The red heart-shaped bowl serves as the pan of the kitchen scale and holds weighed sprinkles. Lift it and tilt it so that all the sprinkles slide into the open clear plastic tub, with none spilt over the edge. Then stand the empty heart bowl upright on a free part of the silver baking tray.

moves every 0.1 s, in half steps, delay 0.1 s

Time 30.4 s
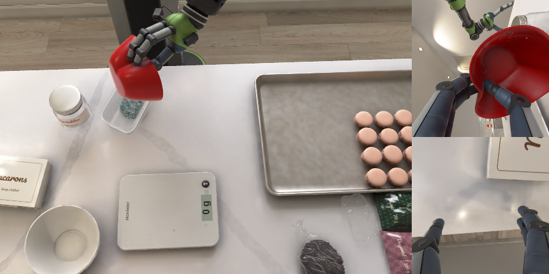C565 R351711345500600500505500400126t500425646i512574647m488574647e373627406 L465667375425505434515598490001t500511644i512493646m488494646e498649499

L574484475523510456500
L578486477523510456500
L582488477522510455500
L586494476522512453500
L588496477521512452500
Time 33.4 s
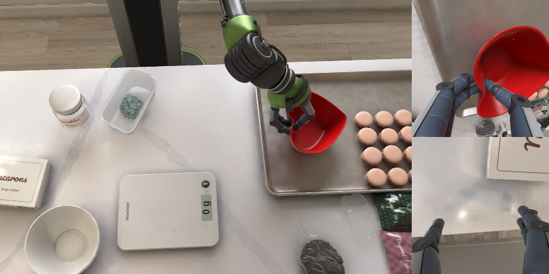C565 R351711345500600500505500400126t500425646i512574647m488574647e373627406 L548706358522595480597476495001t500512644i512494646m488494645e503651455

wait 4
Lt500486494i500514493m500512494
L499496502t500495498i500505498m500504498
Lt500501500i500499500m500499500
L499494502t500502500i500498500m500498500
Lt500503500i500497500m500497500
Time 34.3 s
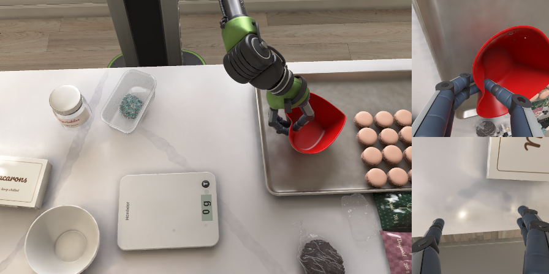C565 R351711345500600500505500400126t500425646i512574647m488574647e373627406 L548707358522595480597476495006t500514645i512491646m488492646e503651455

L500494504t500504500i500496500m500496500
L498490504t500513500i500485500m500484500
L498484506i500484501m500484501
L494466508t500508501
L490448513
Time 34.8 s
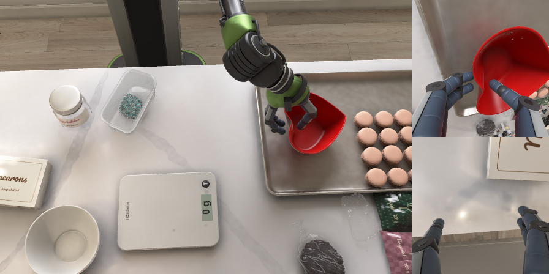C565 R351711345500600500505500400126t500425646i512574647m488574647e373627406 L548704358522595480597476495032t500526645i512477647m488477646e503651456

L485426515m500497500
L483408519
L481398518
L484398517t500501500
L486412513
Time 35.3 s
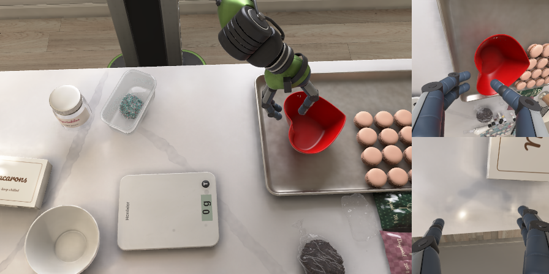C565 R351711345500600500505500400126t500425646i512574647m488574647e373627406 L544687361523595480597476495035t500527646i512474647m488474646e502651458

L489432510
L494456508
hold
hold
hold
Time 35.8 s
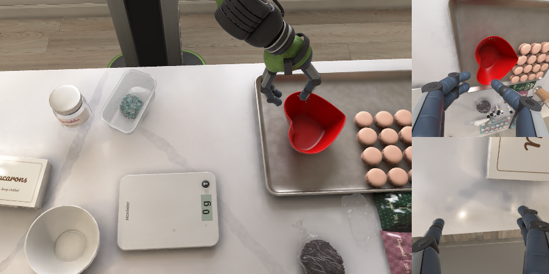C565 R351711345500600500505500400126t500425646i512574647m488574647e373627406 L543679363522595480597476495036t500527646i512474647m488474646e502651458

hold
hold
hold
hold
hold
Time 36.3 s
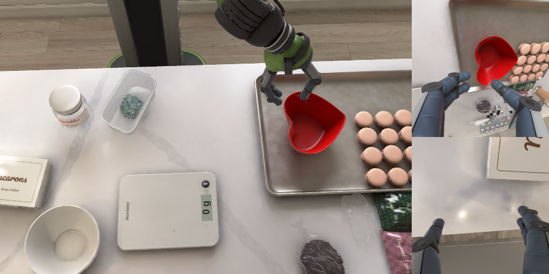C565 R351711345500600500505500400126t500425646i512574647m488574647e373627406 L543678363522595480597476495036t500527646i512474647m488474646e502651458

hold
hold
hold
hold
hold
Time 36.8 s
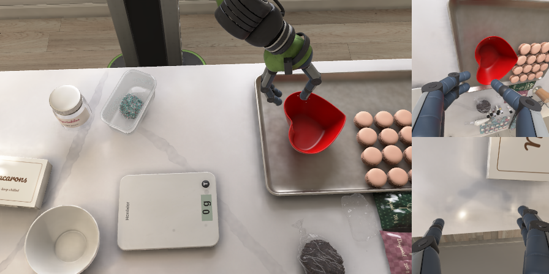C565 R351711345500600500505500400126t500425646i512574647m488574647e373627406 L543678363522595480597476495036t500527646i512474647m488474646e502651458

done
